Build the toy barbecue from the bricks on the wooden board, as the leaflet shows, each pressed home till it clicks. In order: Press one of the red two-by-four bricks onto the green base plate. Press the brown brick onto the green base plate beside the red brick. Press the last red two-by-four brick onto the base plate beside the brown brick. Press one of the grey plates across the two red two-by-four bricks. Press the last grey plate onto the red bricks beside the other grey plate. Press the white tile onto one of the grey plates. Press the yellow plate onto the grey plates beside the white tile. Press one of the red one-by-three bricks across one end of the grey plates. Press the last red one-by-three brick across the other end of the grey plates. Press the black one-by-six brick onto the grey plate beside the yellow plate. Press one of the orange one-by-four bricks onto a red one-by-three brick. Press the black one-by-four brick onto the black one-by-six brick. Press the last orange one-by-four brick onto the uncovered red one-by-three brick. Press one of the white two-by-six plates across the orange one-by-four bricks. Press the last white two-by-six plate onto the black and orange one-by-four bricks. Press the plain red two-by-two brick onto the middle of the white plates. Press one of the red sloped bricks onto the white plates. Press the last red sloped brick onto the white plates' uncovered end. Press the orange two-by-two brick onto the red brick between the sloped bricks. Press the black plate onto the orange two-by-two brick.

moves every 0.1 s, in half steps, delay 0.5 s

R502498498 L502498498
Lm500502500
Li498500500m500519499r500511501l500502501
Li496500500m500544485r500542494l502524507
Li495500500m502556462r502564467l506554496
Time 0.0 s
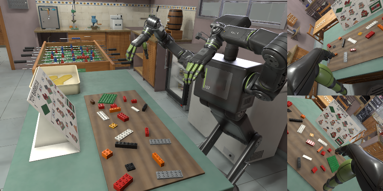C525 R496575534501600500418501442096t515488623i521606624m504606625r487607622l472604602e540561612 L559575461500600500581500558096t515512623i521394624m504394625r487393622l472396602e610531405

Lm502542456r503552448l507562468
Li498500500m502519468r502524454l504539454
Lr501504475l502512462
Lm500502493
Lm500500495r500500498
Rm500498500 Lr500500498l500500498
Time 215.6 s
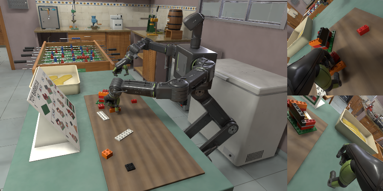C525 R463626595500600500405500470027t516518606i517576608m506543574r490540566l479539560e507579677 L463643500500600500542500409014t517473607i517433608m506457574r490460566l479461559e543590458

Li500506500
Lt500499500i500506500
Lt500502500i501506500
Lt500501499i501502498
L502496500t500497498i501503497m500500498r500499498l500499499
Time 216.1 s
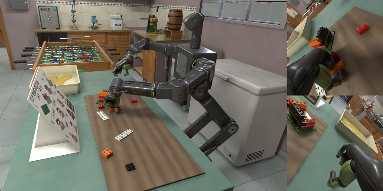C525 R463626595500600500405500470027t516518606i517576608m506543574r490540566l479539560e507579677 L463644500499600500542500409008t518469607i518437608m506457574r490460566l479461559e543590458

L502488500t501493497i501504497m501500497r500500497l501500497
L502476502500498500500i500504498l501499497
L502458504500494500500t501494498i501507497m500500497r500500497
L501444508500488500500t500495498m500500497r500500497l501499498e504470496
L496444521500468500500m500500497l500500498e507464491
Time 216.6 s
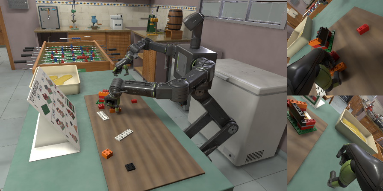C525 R463626595500600500405500470027t516518606i517576608m506543574r490540566l479539560e507579677 L463644500499600500542500409006t518470607i519442608m506457574r490460566l479461559e543590458

L491454533500448500500m500500497r500500497l500500498e509464493
L490462539500438498500e506462497
L490464539500436500500t500495497m500500497r500499497l500499498e498456504
L490466539500436500500
L490466541502436500500
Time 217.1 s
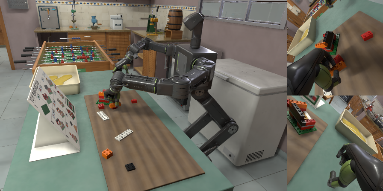C525 R463626595500600500405500470027t516518606i517576608m506543574r490540566l479539560e507579677 L463634501499600500549500413004t518468606i519441608m506457569r490460562l479460555e544586457

L488468539502436500500m500499498r500499498l500499498
L488472539500436500500
L488480539500436500500
L490488537500436500500m500499499r499499499e455470553
L490496537500436500500e450474563
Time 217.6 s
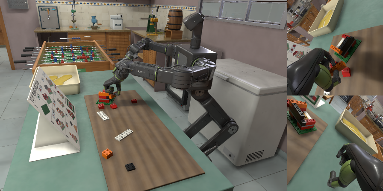C525 R463626595500600500405500470027t516518606i517576608m506543574r490540566l479539560e507579677 L459624511500600499589500455003t518467606i519441608m506457565r490459558l479459553e545575457

L488498537500436500500e449480572
L488500537500436500500e450486578
L488500537500436500500e450492584
L488502535500436500500e455498587
L488504537500436500500
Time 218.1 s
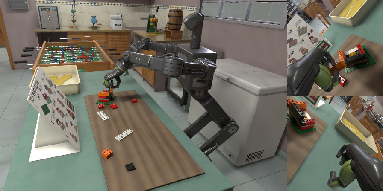C525 R463626595500600500405500470027t516518606i517576608m506543574r490540566l479539560e507579677 L455618522499600499599501514004t518467606i519441608m506455563r490458556l478458551e535565468

L488504537500436500500
L488504535500438500500
L487504533500442500500
L489504531500446500500e481534592
L493506525498456500500e488536582
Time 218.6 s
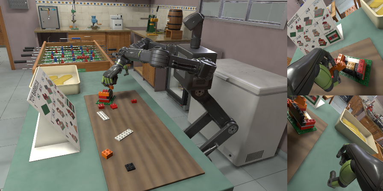C525 R463626595500600500405500470027t516518606i517576608m506543574r490540566l479539560e507579677 L451619532500600500573501569004t518467606i519441608m506455563r490458556l478458551e522562489

L496508519498466500500
L497508512500478502500
L501506506500488502500
L502504500
L502500498500498500500
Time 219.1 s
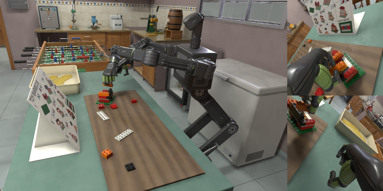C525 R463626595500600500405500470027t516518606i517576608m506543574r490540566l479539560e507579677 L448621542500600500529500596004t518467606i519441608m506455563r490458556l478458551e513568515

hold
hold
hold
hold
L504498496
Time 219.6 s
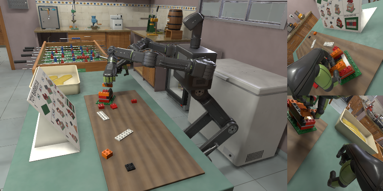C525 R463626595500600500405500470027t516518606i517576608m506543574r490540566l479539560e507579677 L447623545500600499510501599004t518467606i519441608m506455563r490458556l478458551e512572526

hold
hold
hold
hold
hold
hold
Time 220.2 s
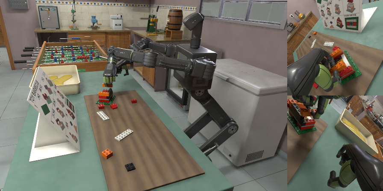C525 R463626595500600500405500470027t516518606i517576608m506543574r490540566l479539560e507579677 L447623545500600499510501599004t518467606i519441608m506455563r490458556l478458551e512573526

L498504504
L495510511498500500500
L499516508
L502516502
L503512494
L503508490
L503506494
L506504497e498514498
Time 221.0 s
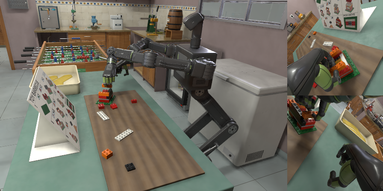C525 R463626595500600500405500470027t516518606i517576608m506543574r490540566l479539560e507579677 L446625546500600498510502599004t518467606i519441608m506455563r490458556l478458551e512574529

L508504499
L508506497
L504504498
L504504498
hold
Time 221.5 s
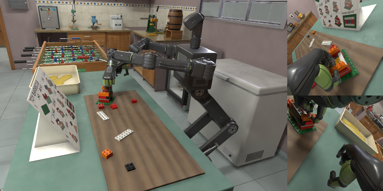C525 R463626595500600500405500470027t516518606i517576608m506543574r490540566l479539560e507579677 L446628545500600498510502599004t518467606i519441608m506455563r490458556l478458551e512576528

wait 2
L504506498t501492496i502511494m500500501r500499500
L504512498t501488494i502515491
L502516498t501487494i502515491
L502520498m500500499
L502516500
hold
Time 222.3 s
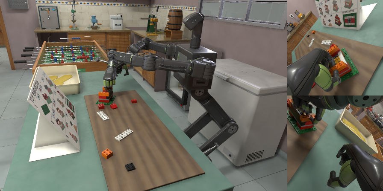C525 R463626595500600500405500470027t516518606i517576608m506543574r490540566l479539560e507579677 L446630545500600498510502599004t518467606i519441608m506455563r490458556l478458551e512578527

L504508500
L504502500
L504500500
hold
hold
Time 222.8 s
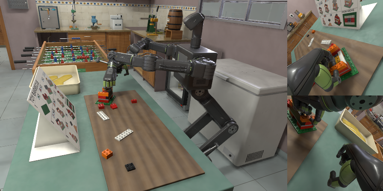C525 R463626595500600500405500470027t516518606i517576608m506543574r490540566l479539560e507579677 L446631545499600498510502600004t518467606i521441608m506455563r490457556l478458551e512579527

Lt501493497i500508496
Lt500501500i500501500
Lt500503500i500498500
Lt500505501i500496500
Lt499506501i499493500m500501503r500501502l500501501
Lt499503500i498494500m500501507r500500504l501503503
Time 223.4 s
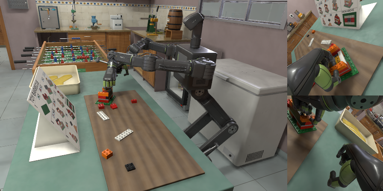C525 R463626595500600500405500470027t516518606i517576608m506543574r490540566l479539560e507579677 L446631545500600498510502599004t518467606i521441608m506455563r490457556l478458551e512578527

Lt499500500i498497500m500502508r500501504l501502505
Lm500501507r500502507
L502496498t500499500i499501500m500500505
L502492498r500501504l500499503
L504486498r500500502
L504478498500502500500m500500501l500500502
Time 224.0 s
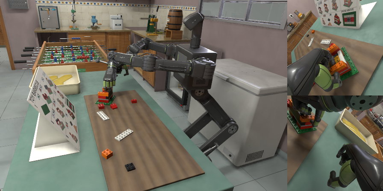C525 R463626595500600500405500470027t516518606i517576608m506543574r490540566l479539560e507579677 L446631546500600498510502599013t518473607i519434608m506456567r490458559l478461553e512579527

L505470489500506500500r500500501
L511464475500514500500l500500501
L519466452500526500500l501500501
L525476429500538500500e514470382
L530484417502546500500e528470366
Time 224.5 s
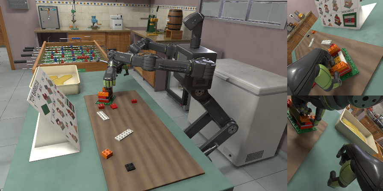C525 R463626595500600500405500470027t516518606i517576608m506543574r490540566l479539560e507579677 L446629545500600498510502599011t517472607i518435608m506457573r490460565l478460558e512578527

L535488408502554500500
L538488400502560500500
L539496395502562500500
L539502395500562500500
L539508395500562500500e602512383
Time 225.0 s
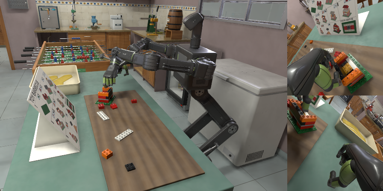C525 R463626595500600500405500470027t516518606i517576608m506543574r490540566l479539560e507579677 L450622533499600498534502594011t518472607i518435608m506457574r490460566l479460559e514571508

L537512396502562500500e612516396
L537514396502562500500
L535518396500562500500
L534518398500560500500
L532520402500558500500
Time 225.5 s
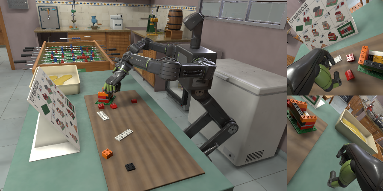C525 R463626595500600500405500470027t516518606i517576608m506543574r490540566l479539560e507579677 L459621508499600499576502565011t518472607i518435608m506457574r490460566l479460559e533570469

L531520406500556502500
L531520410500554502500
L531522410498554500500
L529524411498554500500
L526524419500552502500
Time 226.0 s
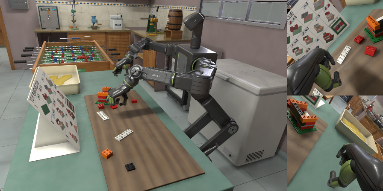C525 R463626595500600500405500470027t516518606i517576608m506543574r490540566l479539560e507579677 L470627477500600500600500507011t518472607i518435608m506457574r490460566l479460559e563577447

L521520435500542502500e486508501
L517516454498532500500
L511512473498520500500
L507510489498510500500
L504504498
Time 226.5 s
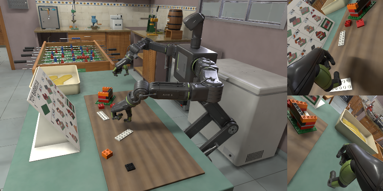C525 R463626595500600500405500470027t516518606i517576608m506543574r490540566l479539560e507579677 L479634451500600501590500457011t518472607i518435608m506457574r490460566l479460559e574583443

hold
hold
hold
hold
L500496504
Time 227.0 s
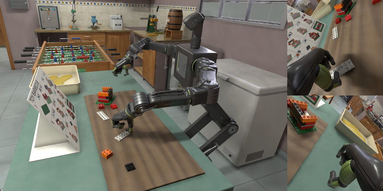C525 R463626595500600500405500470027t516518606i517576608m506543574r490540566l479539560e507579677 L482638442500600500579500439011t518472607i518435608m506457574r490460566l479460559e572585444

L499496506
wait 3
L504514502
L506528503
L506528503
L504518502
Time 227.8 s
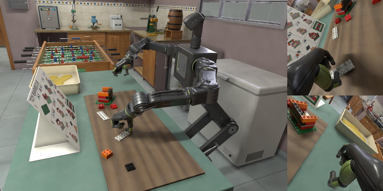C525 R463626595500600500405500470027t516518606i517576608m506543574r490540566l479539560e507579677 L482638442500600500579500439011t518472607i518435608m506457574r490460566l479460559e571585444

L502510502
hold
hold
L500498502500502500500t500495500i500505500
L500500502
